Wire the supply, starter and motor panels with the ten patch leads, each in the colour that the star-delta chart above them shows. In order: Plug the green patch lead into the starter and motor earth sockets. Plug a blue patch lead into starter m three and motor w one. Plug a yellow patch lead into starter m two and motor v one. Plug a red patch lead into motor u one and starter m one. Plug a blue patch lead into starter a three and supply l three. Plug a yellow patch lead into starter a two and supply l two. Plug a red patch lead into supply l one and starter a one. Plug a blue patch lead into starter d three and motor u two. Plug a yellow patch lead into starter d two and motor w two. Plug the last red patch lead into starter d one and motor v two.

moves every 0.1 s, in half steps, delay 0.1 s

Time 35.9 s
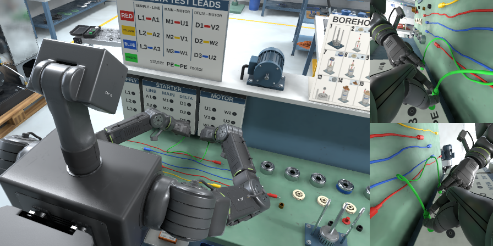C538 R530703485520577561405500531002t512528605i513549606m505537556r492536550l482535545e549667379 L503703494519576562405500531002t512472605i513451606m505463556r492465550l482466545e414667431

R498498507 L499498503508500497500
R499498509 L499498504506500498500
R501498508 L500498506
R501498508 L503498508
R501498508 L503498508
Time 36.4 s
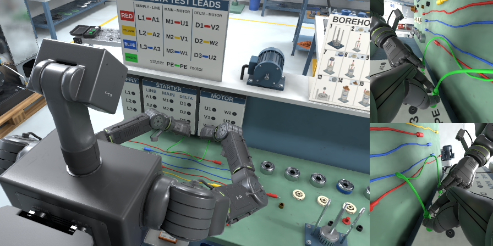C538 R530703488520576562405500530002t512528605i513549606m505537556r492536550l482535545e548666381 L504703495520574565405499531002t512472605i513451606m505463556r492465550l482466545e414668430

hold
R501498502 L501498502
hold
hold
hold
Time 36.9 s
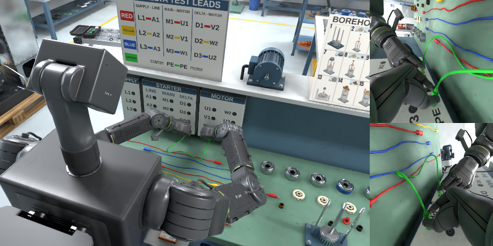C538 R530702488520576562405500530002t513528605i513549606m505537556r492536550l482535545e547666382 L504703496520573565405499531002t512472605i513451606m505463556r492465550l482466545e416667431

R501498502500498500500t501511496i502491497 L501498502502498499500t501490497i501509497
R501498504500496500500t501512496i502490497m500500499r500500499l500500499 L501498504t501489497m500500499r499499499
R503498508t501513496i502489496 L502498506i502510497l500500499
R503498509t500513496i501486495m500501498r500500498l500500498 L501498510t501488496m500499498
Rt500515495i502484494 Lt501487496i502513496r500499498l500499499
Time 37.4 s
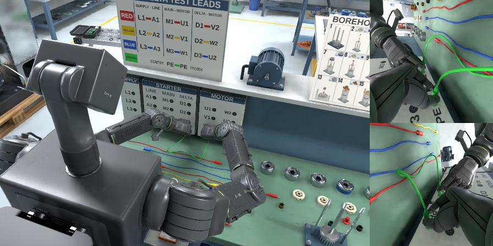C538 R530702489519576562404500529001t513529604i514549607m505537555r492536549l482534544e546665383 L505702497520573565405499530002t513471605i513451606m505463555r491465549l482466544e416667431

Rt500516494i503482493m500501498 Lt501485495i502515495l500499499
Rt500518493i503481492r500501499l500501499 Lt500484494i502517493m500500499
Rt501520492i504479491 Lt500482493i503518492
Rt501519493 Lt501480492i504520491
R496500499 Lt501481492i504519492
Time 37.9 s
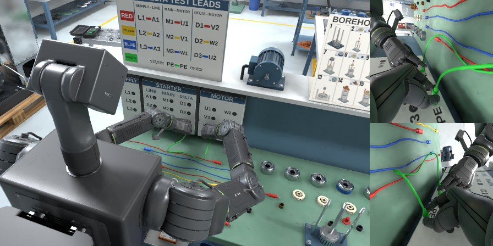C538 R531702490519576562404500529001t513530604i517548607m505538553r492536547l482535543e546664385 L505702498520573565405499530002t513471605i513451606m505462553r491464547l482465543e417666431

Ri502480492
hold
hold
Rt501510497i502490497 L497500499t501490497i502510497
R498498501t500499500i500499500 L497500497t500500501i499500500
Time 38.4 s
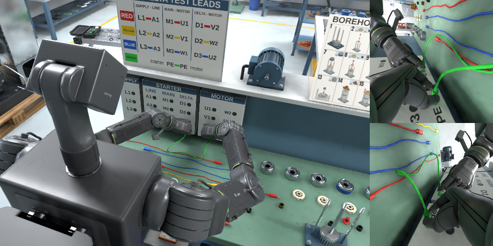C538 R531702490519576562404500529001t513529604i513549606m505538553r492536547l482535543e546665385 L505702498520573565405499530002t513471604i513451606m505462553r491464547l482465543e417666431

Ri500501500 Lt500501500i500499500
R499500498t500498500i500501500 L497500497t500501500i500499500
R496502489506502498500t500498500i500502499 L495500491502500499500t500501499i500498499
R494504477511502496500t499498499i499503499 L494502481506502498500t500502499i499497499
R492506469516504497500t499497499i499504499 L492502475507502496500t500503499
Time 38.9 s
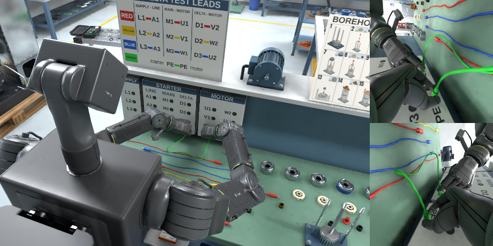C538 R531703490520575563404500529006t513526605i513551606m505538553r492536547l482535543e546665384 L504703497520573566405499530005t512474605i513449606m505462553r491464547l482465543e416667431

R492504469516502497500i499504500m500500501r500499501l500499501 L492502475507502496500t500502500
R493502479t500500501i500502500m500501503r500500503 L492502484m500500501
Rt500502501m500500504r500499504l500498504 Lt500499500m500500503r500500503l500500501
Ri500499500m500499506l500499503 Lm500500504r500502505l501502503
Rm500499504r500498504l501499505 L499500496t500499500m500502505r500501503l501502505
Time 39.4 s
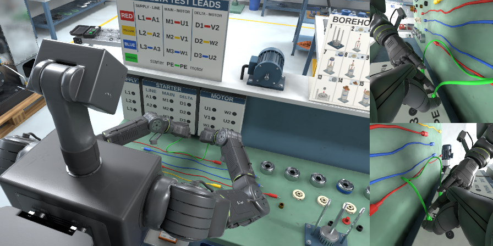C538 R530703486522570568405500530009t512525605i513555606m505538556r492536550l482534545e548669377 L503703494522570568405500531009t512475604i513446605m505463555r491464549l481465544e412670429

Rm500500503r500499504 L499498496i500501500m500502504r500502503l500501503
Rm500500502r500499503l501499503 Lm500500502r500502503l500500503
Lm500500502
Rm500500502r500500501l500500501 Lm500500502r500500502
Rt500504500i501495500m500499502 Lt500498500i500503500m500500503r500499502l500501502
R499496498502502499500t500506500i501493500 L497496499502500499500t500496500i500505500
